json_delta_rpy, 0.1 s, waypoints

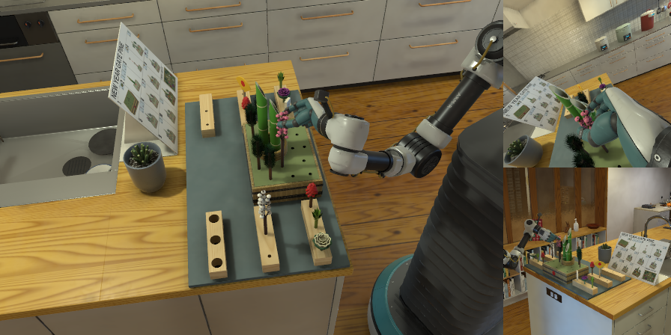R 503 -401 271, 59 -64 -50, -73 -68 0, 15, tips 15 26 124, 15 67 125, 6 45 63, -10 43 56, -22 42 51. Base. Camera 994 333 1054, -31 -60 -74, -85 52 -6

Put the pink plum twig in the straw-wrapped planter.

{"arm": {"position": {"x": -0.5, "y": -0.6, "z": -2.7}, "rotation": {"roll": 0.1, "pitch": 0.0, "yaw": 0.2}, "grip": 0.00, "thumb": {"thumb_x": 1.6, "thumb_y": 13.9, "thumb_z": -3.1}, "index": {"index_x": 1.7, "index_y": -13.2, "index_z": -3.5}, "middle": {"middle_x": 0.0, "middle_y": -0.5, "middle_z": 0.7}, "ring": {"ring_x": -0.5, "ring_y": -0.5, "ring_z": 0.6}, "little": {"little_x": 0.4, "little_y": 0.0, "little_z": -0.1}}, "base": {"forward": 0.0, "left": -0.3, "turn_left": 0.0}}
